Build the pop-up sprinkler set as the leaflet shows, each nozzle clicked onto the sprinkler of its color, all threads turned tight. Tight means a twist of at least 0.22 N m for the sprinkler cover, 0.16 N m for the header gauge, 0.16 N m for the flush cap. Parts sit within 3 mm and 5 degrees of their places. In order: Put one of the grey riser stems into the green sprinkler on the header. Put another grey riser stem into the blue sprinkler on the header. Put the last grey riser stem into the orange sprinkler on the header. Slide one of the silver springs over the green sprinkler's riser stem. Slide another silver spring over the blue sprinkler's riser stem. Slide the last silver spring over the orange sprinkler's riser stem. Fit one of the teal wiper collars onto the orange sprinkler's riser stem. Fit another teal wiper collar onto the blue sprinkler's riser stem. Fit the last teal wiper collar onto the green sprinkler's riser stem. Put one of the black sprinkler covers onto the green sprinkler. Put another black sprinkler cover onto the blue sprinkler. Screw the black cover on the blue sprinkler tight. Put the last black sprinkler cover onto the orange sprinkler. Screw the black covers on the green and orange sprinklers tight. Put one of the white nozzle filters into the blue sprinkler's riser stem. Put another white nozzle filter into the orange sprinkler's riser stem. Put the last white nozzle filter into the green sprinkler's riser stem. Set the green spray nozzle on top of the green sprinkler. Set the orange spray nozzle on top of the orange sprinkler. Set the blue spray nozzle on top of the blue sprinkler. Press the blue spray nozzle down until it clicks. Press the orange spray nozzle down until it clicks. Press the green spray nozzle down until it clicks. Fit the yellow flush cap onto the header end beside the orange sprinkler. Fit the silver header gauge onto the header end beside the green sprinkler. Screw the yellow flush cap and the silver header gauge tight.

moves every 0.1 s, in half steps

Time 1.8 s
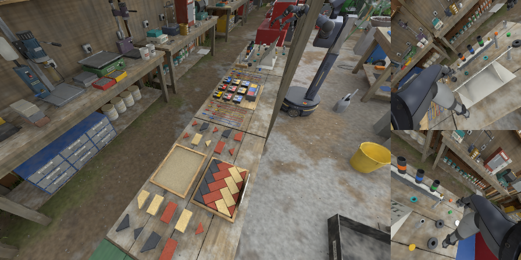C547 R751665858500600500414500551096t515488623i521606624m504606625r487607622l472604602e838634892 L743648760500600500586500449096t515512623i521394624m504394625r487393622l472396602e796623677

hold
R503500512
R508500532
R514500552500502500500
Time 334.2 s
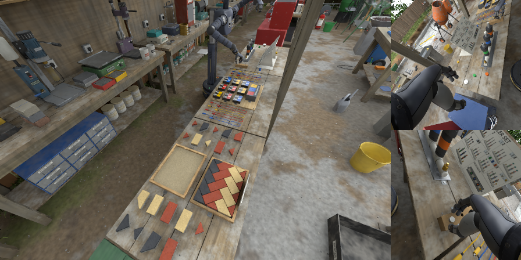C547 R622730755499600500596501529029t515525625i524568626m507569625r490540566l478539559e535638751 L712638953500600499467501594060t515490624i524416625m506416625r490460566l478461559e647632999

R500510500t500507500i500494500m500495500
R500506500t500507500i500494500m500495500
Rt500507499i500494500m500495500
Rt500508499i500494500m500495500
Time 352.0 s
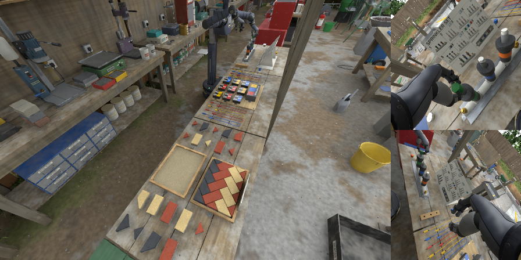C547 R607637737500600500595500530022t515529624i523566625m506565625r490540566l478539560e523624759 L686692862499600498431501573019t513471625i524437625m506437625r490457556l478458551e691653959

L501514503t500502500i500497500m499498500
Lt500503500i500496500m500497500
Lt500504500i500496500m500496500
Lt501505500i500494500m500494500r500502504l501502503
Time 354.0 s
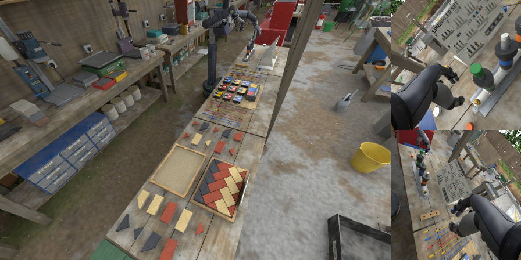C547 R607637737500600500595500530022t515529624i523566625m506565625r490540566l478539560e522624759 L701698876499600499431500573042t515481625i524425625m506424625r490460566l479460559e682651976

L520574562
L506574569
L495570570
L489566568502500501500
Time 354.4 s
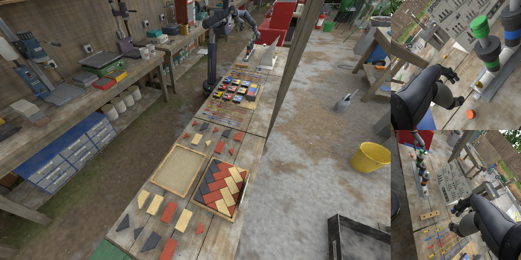C547 R607637737500600500595500530022t515529624i523566625m506565625r490540566l478539560e522624759 L703715891499600499432500573042t515481625i524425625m506424625r490460566l479460559e672650987

L486560560
L488552552
L492542542501500498500
L494532532
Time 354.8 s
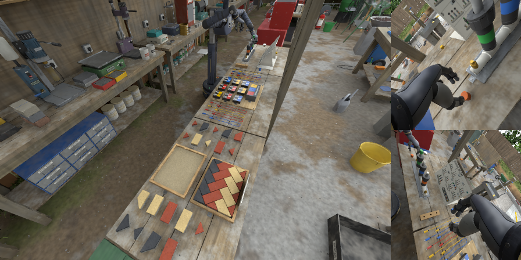C547 R607637737500600500595500530022t515529624i523566625m506565625r490540566l478539560e522624759 L700726903500600500432500573042t515481625i524425625m506424625r490460566l479460559e666648994

L496516518
hold
L501500498
hold
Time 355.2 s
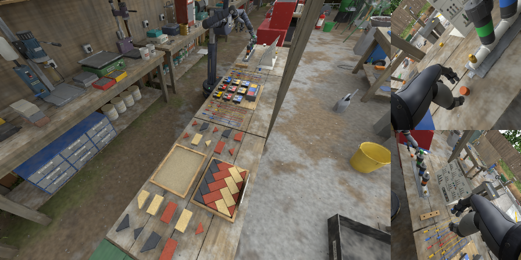C547 R607637737500600500595500530022t515529624i523566625m506565625r490540566l478539560e522624759 L700728905500600500432500573042t515481625i524425625m506424625r490460566l479460559e665648994

L500502500
L503512499
L503522497
L501532498
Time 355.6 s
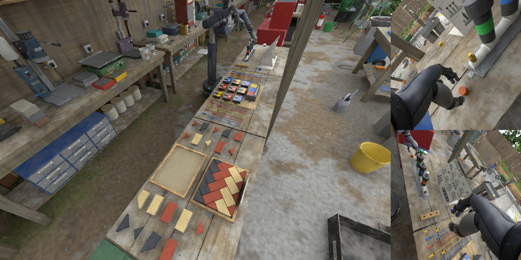C547 R607637737500600500595500530022t515529624i523566625m506565625r490540566l478539560e522624759 L700731905500600500432500573042t515481625i524425625m506424625r490460566l479460559e665649994

L500538500
L500532500
L498524499t500494500i500504500m500504500
L500514500i500505500m500505500
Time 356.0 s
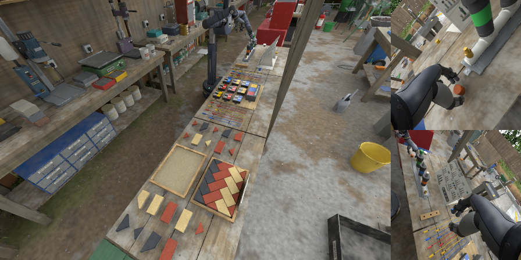C547 R607637737500600500595500530022t515529624i523566625m506565625r490540566l478539560e522624759 L700738905500600500432500573040t515480625i524425625m506425625r490460566l479460559e666653992

L500508500t500494500i500505500m500505500
Lt500495500i500505500m500505500
Lt500495500i500505500m500505500
Lt500495500i500505500m500505500
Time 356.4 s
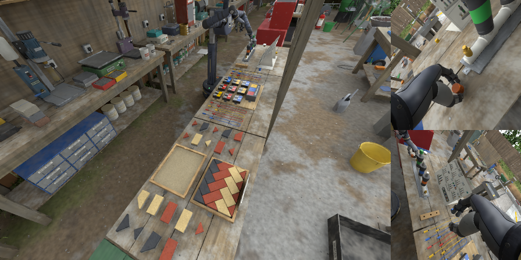C547 R607637737500600500595500530022t515529624i523566625m506565625r490540566l478539560e522624759 L700739905500600500432500573026t515473625i524432625m506432625r490460566l479460559e666653992

Lt500495500i500505500m500505500
Lt500500499i500505500m500505500
Lt501496498i500502499m500501499
Lt501487496i499504498m500504498r500500498l500500498
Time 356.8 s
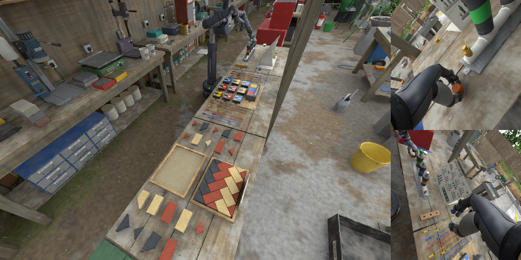C547 R607637737500600500595500530022t515529624i523566625m506565625r490540566l478539560e522624759 L700739905500600500432500573021t515473624i524436626m506436625r490460566l479460559e666653992

Lt502479494i499507498m499506497r500500497
Lt502479494i499509498m499508497l501500497
Lt502481494i499510497r500500497
L500496500m500509496r500500497l501499498
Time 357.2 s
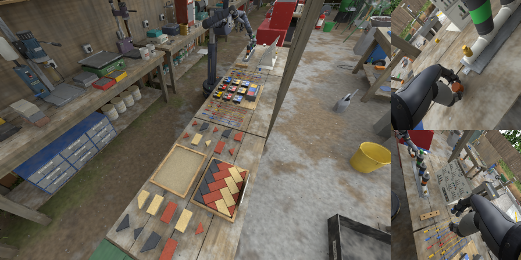C547 R607637737500600500595500530022t515529624i523566625m506565625r490540566l478539560e522624759 L700739905500600500432500573018t515469624i524435626m506435625r490460563l479460556e666653992

L501480498l500500498
L501460492i498510497r500500497l500500498
L502444477
L504432458r500499497l500499498e518490489
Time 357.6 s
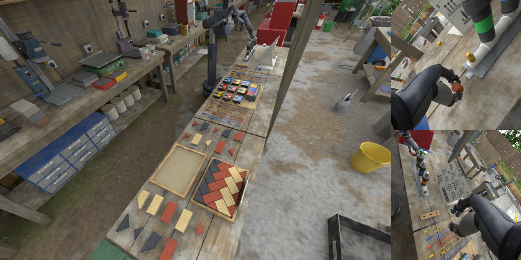C547 R607637737500600500595500530022t515529624i523566625m506565625r490540566l478539560e522624759 L701731902500600500432500573018t515469624i524435625m506436625r490460559l479460554e667651992

L504424443e530494476
L505420434
L505420430r500499498l500499498
L508420429
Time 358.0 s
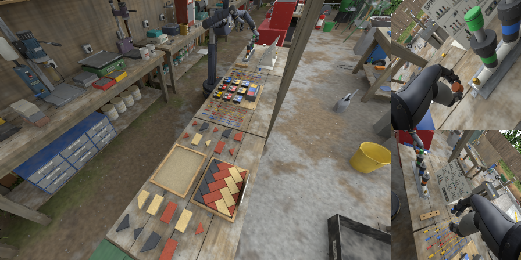C547 R607637737500600500595500530022t515529624i523566625m506565625r490540566l478539560e523624759 L702714889500600500432500573018t515469624i524435625m506436625r490459557l478459552e674651985

L506420428
L504422427t501482494r500498499
L503424425
L500424423
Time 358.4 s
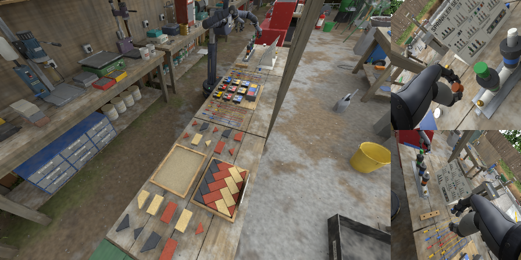C547 R607637737500600500595500530022t515529624i523566625m506565625r490540566l478539560e523624759 L703696872500600500432500573018t515469624i524435625m506436625r490457555l478458551e685651971

L491428422e547482420
L484434418
L476440417
L465446416
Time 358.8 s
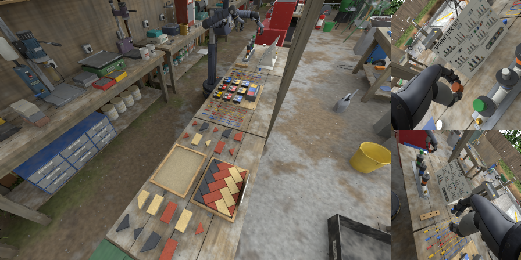C547 R607637737500600500595500530022t515529624i523566625m506565625r490540566l478539560e522624759 L700682855500600500432499573018t515469624i524435625m506436625r490457555l478458551e695648951

L453458415498498499500
L443470417e517482400
L432484423
L423494428
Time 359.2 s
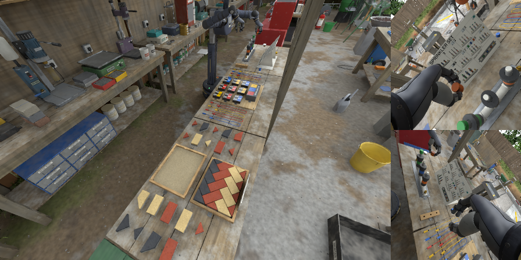C547 R607637737500600500595500530022t515529624i523566625m506565625r490540566l478539560e523624759 L687675836500600500431500572018t515469624i524435625m506436625r490457555l478458551e699644929

L421504432
L422510434
L430516442
L443520452e482504433
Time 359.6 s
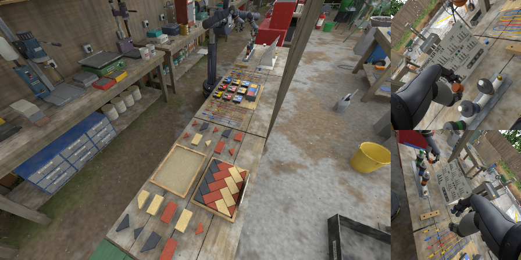C547 R607638737500600500595500530022t515529624i523566625m506565625r490540566l478539560e523624759 L671677822500600500431500572018t515469624i524435625m506436625r490457555l478458551e696645908

L460526467e487504457
L476528480e491512476
L488518492
L496506498
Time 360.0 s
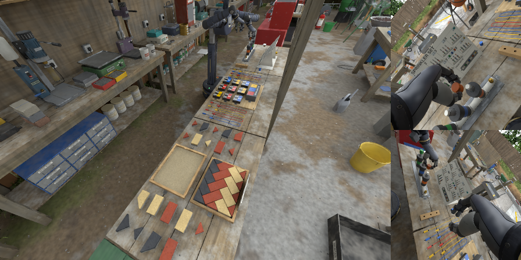C547 R607638737500600500595500530022t515529624i523566625m506565625r490540566l478539560e523624759 L664682817500600500431500572018t515469624i524435625m506436625r490457555l478458551e693647901

hold
hold
hold
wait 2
L501500503
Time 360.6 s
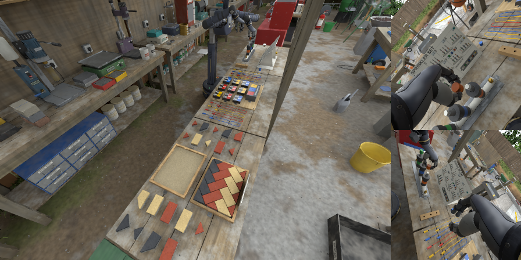C547 R607637737500600500595500530022t515529624i523566625m506565625r490540566l478539560e523624759 L664682817500600500431500572018t515469624i524435625m506436625r490457555l478458551e693647901

hold
hold
hold
L494506489499500502500i498511496
L489512480500500504500
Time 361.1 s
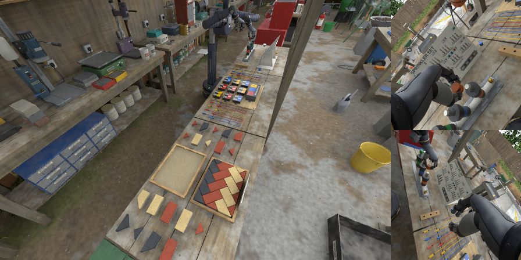C547 R607637737500600500595500530022t515529624i523566625m506565625r490540566l478539560e523624759 L664682816499600499431500572018t515469624i524436625m506436625r490457555l478458551e693647900

L491516481
L495516487499500502500
L496516494
L499514497
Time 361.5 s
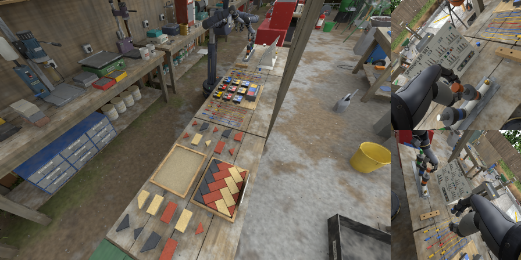C547 R607638737500600500595500530022t515529624i523566625m506565625r490540566l478539560e523624759 L662686813497600499431499573018t514469624i524436625m506436625r490457555l478458551e692650898

L500514500
L500514500
L500516500
L502516501
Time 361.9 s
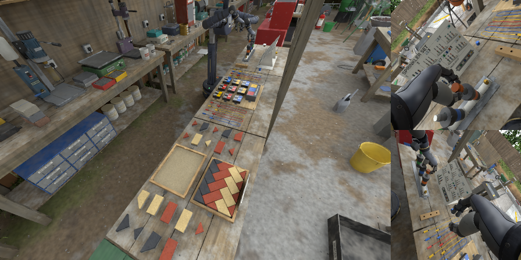C547 R607637737500600500595500530022t515529624i523566625m506565625r490540566l478539560e523624759 L662689813497600499431499573018t514469624i524436625m506436625r490457555l478458551e692652898

L501514503
L499508502
L500504500
hold
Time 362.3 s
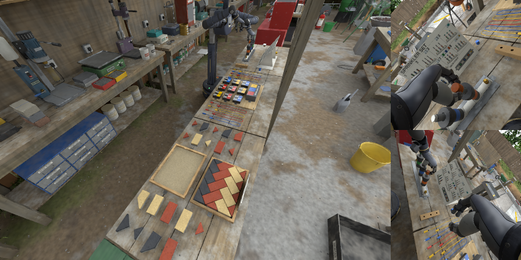C547 R607637737500600500595500530022t515529624i523566625m506565625r490540566l478539560e523624759 L662691813498600499431499572018t514469624i524436625m506436624r490457555l478458551e692653898

hold
R514504498500502500500t500495500i500504500m500505500 L500506500
R531514494500506500500t500490500i500510500m500510500 L500510500
R546534490500510500500 L500512500
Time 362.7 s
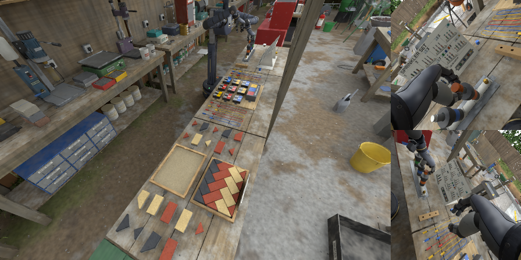C547 R610639736500600500596500528031t515524624i523570625m506570625r490540566l478539560e525625757 L662691813498600499431499572018t514469624i524436625m506436624r490457555l478458551e691653898

R554554487500514500500 L500514500t502486496i499508498m500506498
R561570486500516500500 Lt501495499i499502500m500502500
R564578485500516500500 Lt500501500i500499500m500499500
R566580486500518500500 L502506501t500502500i500498500m500498500
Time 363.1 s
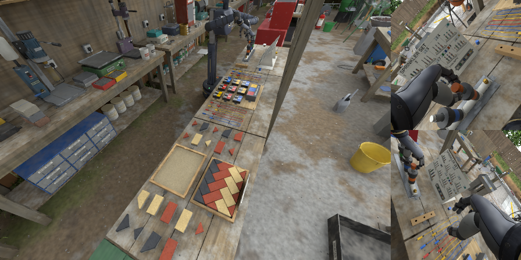C547 R623653734500600500599500517042t515519624i523576625m506575625r490540566l478539560e530630753 L662692813498600499431499572020t514470624i524435625m506435625r490457555l478458551e691653899

R566582486498518499500 L502498501t500503500i500497500m500497500
R565582488498518499500 L500476500t500504500i500496500m500496500
R564580489498518499500 L499456502t500505500i500495500m500495500r500502504l500502504
R563580487498518499500 L502446510t501504500i500497500l500501503e506466501
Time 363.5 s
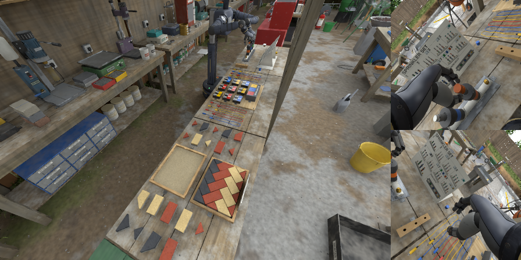C547 R637671731500600500600500503042t515519624i523576625m506575625r490540566l478539560e539638749 L663688813497600499431499572029t514475624i524431625m506431624r490457556l478459551e692651898

R563580487500518500500 L508442521m500498501r500502507l501502506e510462511
R565582488500518500500 L518444548r500500504
R565582488498518499500 L528448574t500501500r500500502l500500503
R565580488498518499500 L532452589r500500502l500500502
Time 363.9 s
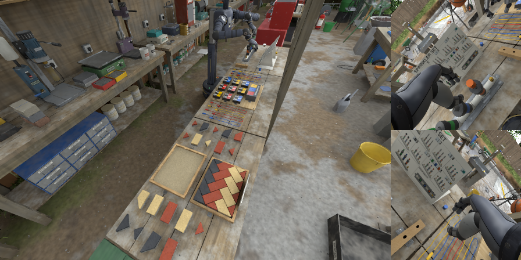C547 R652689728500600501599500490042t515519624i523576625m506575625r490540566l478539560e551650747 L666675823498600499431499572033t515477624i524429625m506429625r490459562l478461557e696645907

R565580488498518499500 L531456593
R563582487498518499500 L531460591r500500502
R564582485498518499500 L532462589503500499500r500500502l501500501e509476596
R564580485498518499500 L533462592
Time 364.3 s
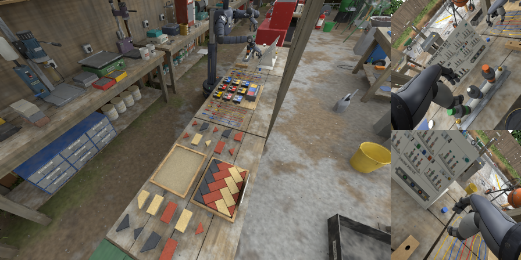C547 R666707725500600500597500476042t515519624i523576625m506575625r490540566l478539560e565662749 L673666843498600499431499572034t515478624i524429625m506429625r490459565l479461559e699641927

R561578486498516499500 L533462592r500501501
R556570488498514499500 L532464594
R549560489500514500500 L532464594
R539550491499512502500 L532466594
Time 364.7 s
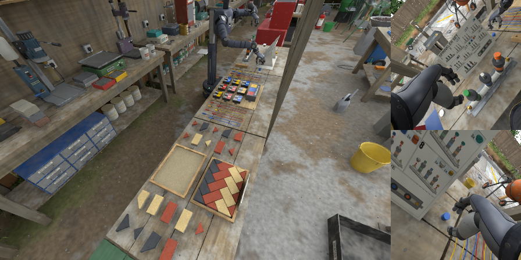C547 R678723723500600501594501466042t515519624i523576625m506575625r490540566l478539560e579670753 L680658864498600499431499572034t515478624i524429625m506429625r490460566l479461559e696638951

R530538492497510501500 L533468592
R516520494 L533468592501500498500
R503506497 L532470594
R498500499 L532472595
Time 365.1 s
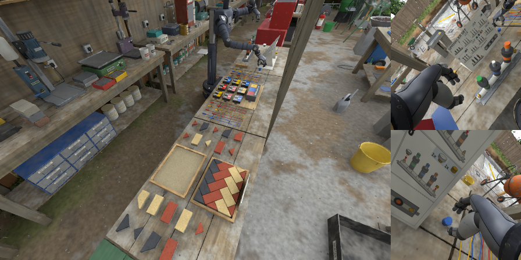C547 R683729722499600500592501462042t515519624i523576625m506575625r490540566l478539560e585673756 L688651884499600499431500572034t515478624i524429625m506429625r490460566l479461559e685637975

L534474594
L536478595
L535480597
L533482596
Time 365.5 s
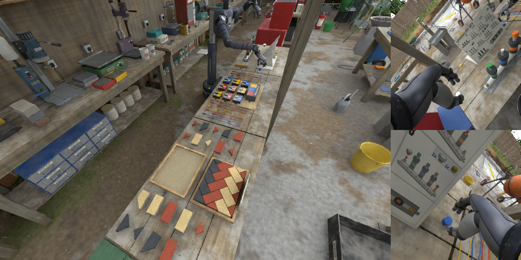C547 R683729722499600500592501462042t515519624i523576625m506575625r490540566l478539560e585673756 L695646906499600500431500572034t515478624i524429625m506429625r490460566l479461559e666635994

L533480596501500498500
L533482596
L534482594e434490534
Re500494496 L536482595
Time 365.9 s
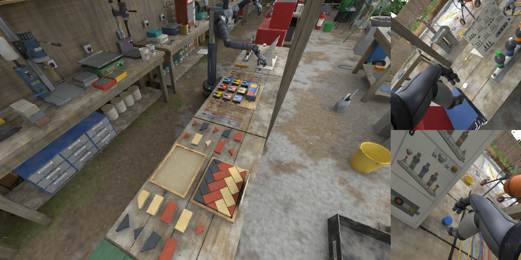C547 R682728722499600500592501462042t515519624i523576625m506575625r490540566l478539560e585673756 L703642927500600500431500572034t515478624i524429625m506429625r490460566l479461559e649631999

L535482593
L530486584
L526488573
L520488562
